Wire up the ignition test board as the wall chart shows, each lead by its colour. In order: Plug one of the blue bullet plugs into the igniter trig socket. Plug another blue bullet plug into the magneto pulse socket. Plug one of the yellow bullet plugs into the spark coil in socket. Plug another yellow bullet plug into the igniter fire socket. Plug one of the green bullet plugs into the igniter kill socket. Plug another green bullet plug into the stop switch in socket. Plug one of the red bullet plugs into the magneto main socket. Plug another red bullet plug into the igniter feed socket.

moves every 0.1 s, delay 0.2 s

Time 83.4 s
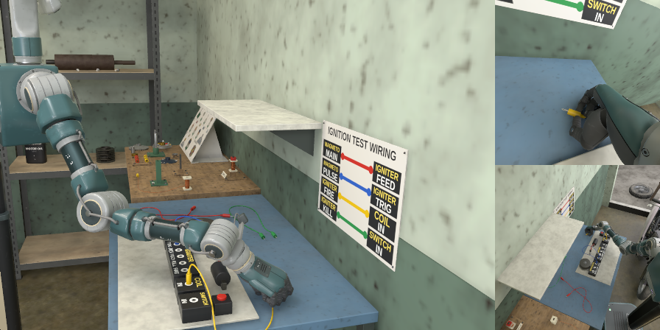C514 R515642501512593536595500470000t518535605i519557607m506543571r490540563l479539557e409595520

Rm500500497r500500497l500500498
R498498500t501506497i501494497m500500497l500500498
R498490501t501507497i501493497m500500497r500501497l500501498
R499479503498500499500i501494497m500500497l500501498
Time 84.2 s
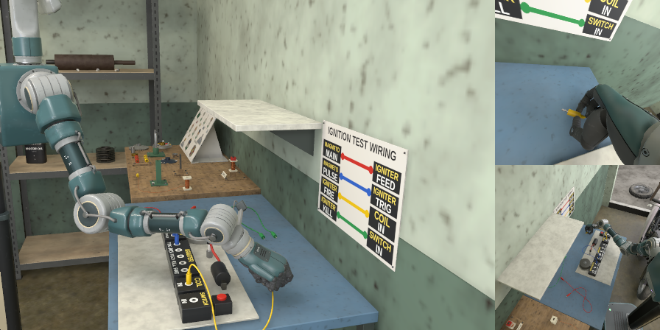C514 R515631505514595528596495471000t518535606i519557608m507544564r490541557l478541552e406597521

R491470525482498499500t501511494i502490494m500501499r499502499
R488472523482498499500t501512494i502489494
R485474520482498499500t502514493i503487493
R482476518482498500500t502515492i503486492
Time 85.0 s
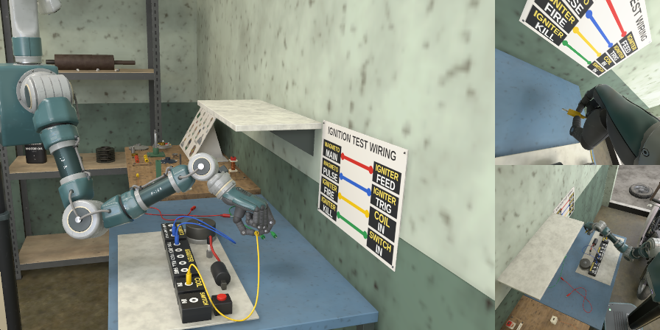C514 R503608519518595476596478484000t518536606i519556608m507545563r490543556l478542551e396602523

R472486504482498503500
R471489502482499503500
R471492499482499504500
R470495498482498505500
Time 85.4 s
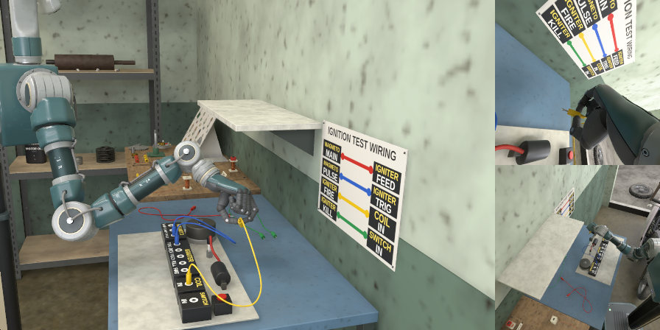C514 R492602520517586452597476492000t518536606i519557608m507545563r490543556l478542551e390602519

R468498496482498505500
R467502495482498505500
R468507493483498506500
R468511492483498506500
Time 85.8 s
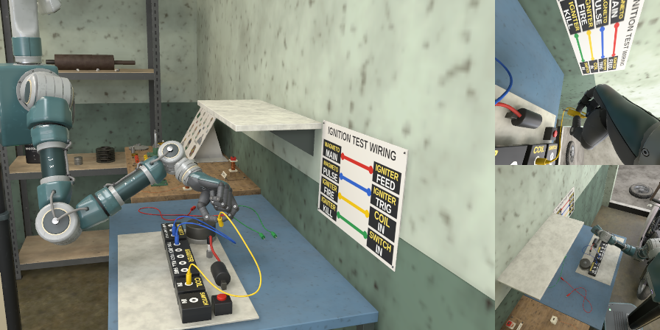C514 R480601517515573433598480500000t518536606i519557608m507545563r490543556l478542551e384602514

R469517491483497507500t502515492i503485491
R471521492483497507500t502512493i502487492
R476525493485497507500t501511494i502488493e477490486
R482527494487497507500t501507496i501492496l500500499
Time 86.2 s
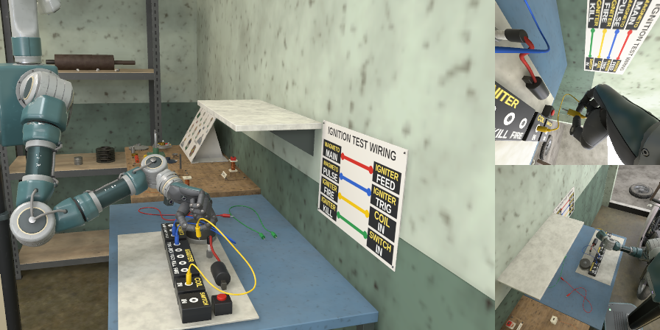C514 R466607512513552415599490509000t518536606i519556608m507545563r490543556l478542551e368599506

R489525496490497506500
R494520499493498504500t502508496
R498511501
hold
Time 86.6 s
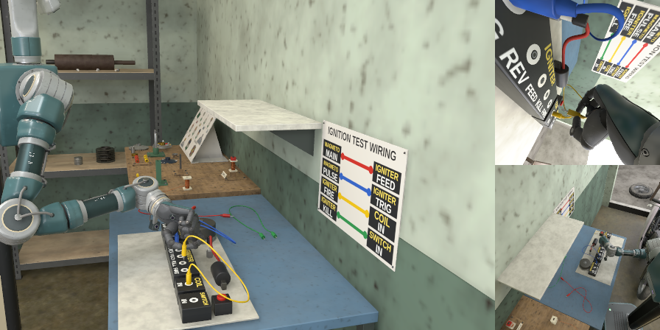C514 R461617509513539409599499514001t518535606i518556608m507545563r489543556l478542550e363596503

R500500501500500500500
R499499501
hold
hold
R500503501501500499500
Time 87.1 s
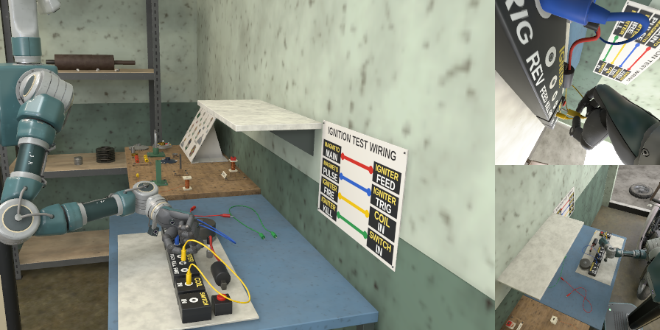C514 R461618509513538408599500514001t518535606i518556608m507545563r489543556l478542550e363596503

R500506502502501498500
R500508502502501497500
R500508502502501498500
R500507501
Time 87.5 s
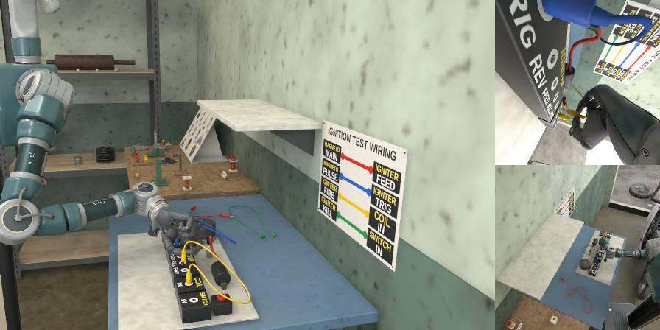C514 R461619510513539409599498513001t518535606i518556608m507545563r489543556l478542550e363597504

R500505501500500499500
hold
hold
hold
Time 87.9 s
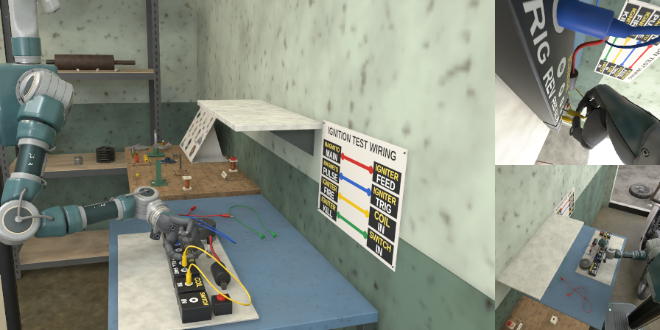C514 R461622510513541410599496512001t518535606i518556608m507545563r489543556l478542550e362598505

hold
hold
R500500501
hold
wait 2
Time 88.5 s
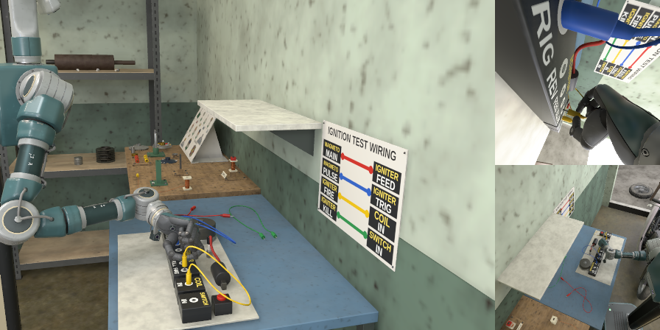C514 R461622510513540409599496513001t518535606i518556608m507545563r489543556l478542550e362598505

R500501501t502512494i502490494l501500501
R499503502t502514493i502488493
R498505502
R498507502t503517491i502484490
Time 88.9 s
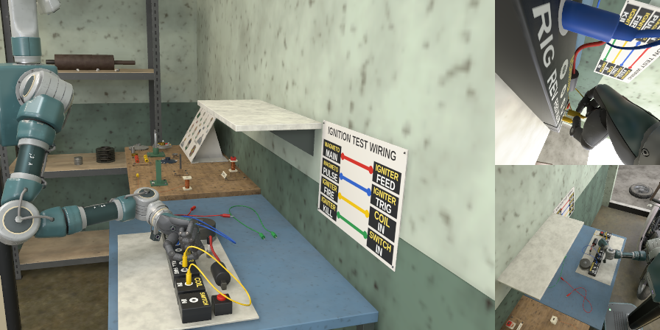C514 R461623510513540409599496513000t517535606i520556608m507545563r489543556l478542551e362598505

R497508501t504518489i498480485
R497508500t506520487i500478482
R497507500t507523484i504477481
R498507500t507525482i505475480
